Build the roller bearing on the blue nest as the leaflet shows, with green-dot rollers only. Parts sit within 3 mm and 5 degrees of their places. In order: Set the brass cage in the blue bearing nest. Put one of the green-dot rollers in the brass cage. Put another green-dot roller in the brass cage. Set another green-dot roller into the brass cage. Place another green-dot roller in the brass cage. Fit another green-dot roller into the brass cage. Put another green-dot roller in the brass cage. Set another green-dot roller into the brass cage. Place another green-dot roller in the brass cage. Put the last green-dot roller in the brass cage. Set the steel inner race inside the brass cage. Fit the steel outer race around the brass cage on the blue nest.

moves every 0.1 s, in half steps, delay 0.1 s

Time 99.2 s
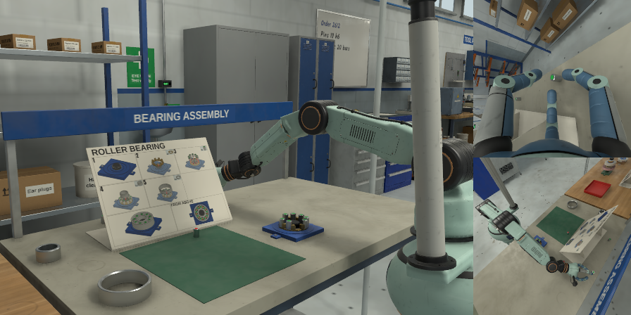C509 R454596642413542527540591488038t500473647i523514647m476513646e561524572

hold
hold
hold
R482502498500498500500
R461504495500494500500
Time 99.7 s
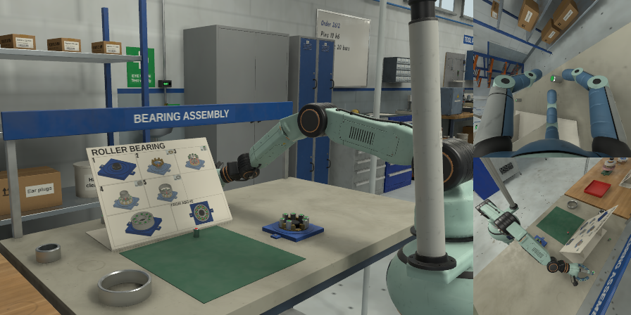C509 R454597642413541527539591488038t500473647i523514647m476513646e560526572

R453506494502494500500
R457504495502494502500
R469502496500496502500
R484502498
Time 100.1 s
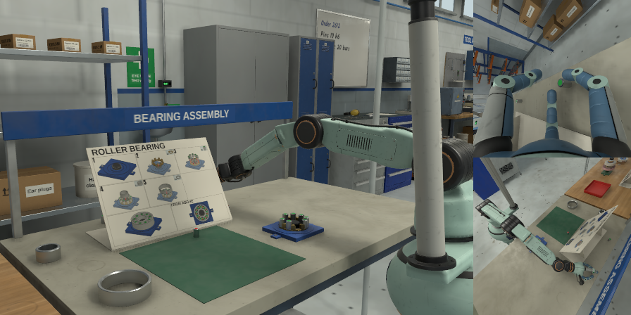C509 R445598640412541523540591490038t500473647i523514647m476513646e557536571

R494500499
R498500500
hold
hold
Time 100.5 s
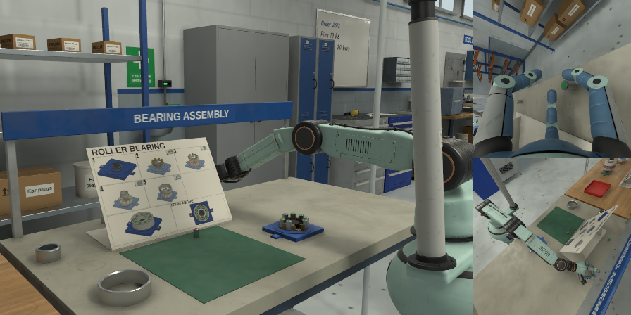C509 R442598640412541523540591490038t500473647i523514647m476513646e556539571

R502508502500498500500
R502516504
R502520502
R500518500
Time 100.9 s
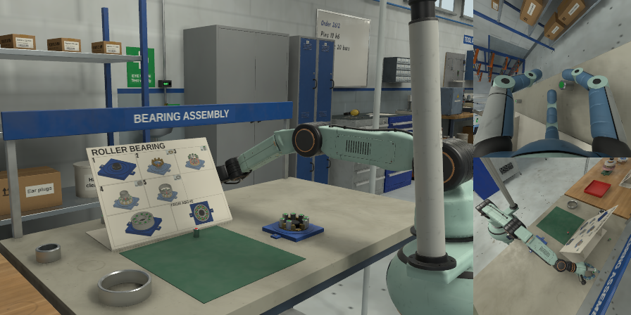C509 R443600640411541522540591490038t500473647i523514647m476513646e556541571

R500516500
R500510500
hold
hold
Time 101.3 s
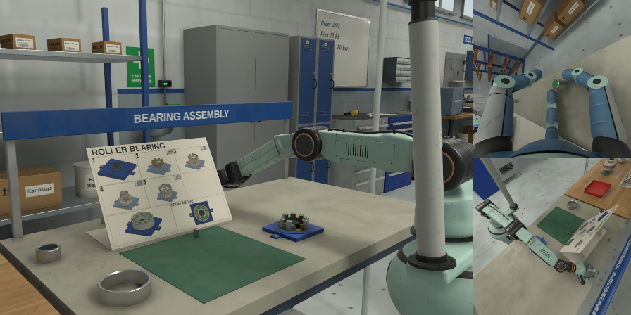C509 R443603640411541522540591490038t500473647i523514647m476513646e556543571

hold
R502500500t500513500i489494500m510495501
hold
Rt500506499m510495500
Rt500504499
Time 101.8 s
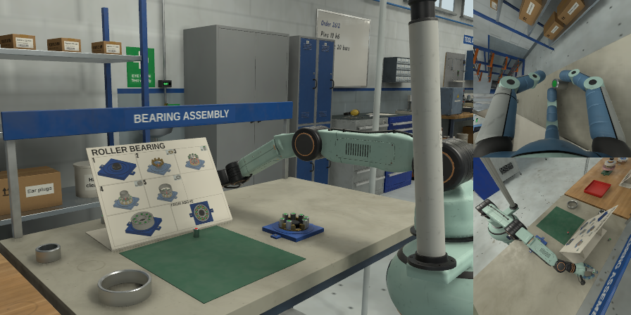C509 R443603640411541522540591490020t500484647i515509647m483510648e556543571

Rt500503498i496497497m505497497
R500498500t500507497i491495495m508495495
Rt500508496i488494493m511494493
Ri489495494
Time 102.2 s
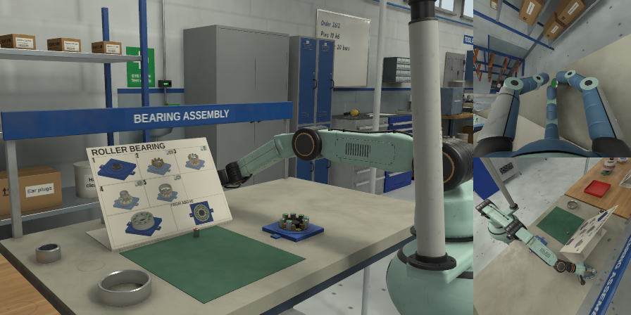C509 R443603640411541522540591490015t500487645i515507647m485507647e556543571

Rt500503499
hold
Rm510498496
hold
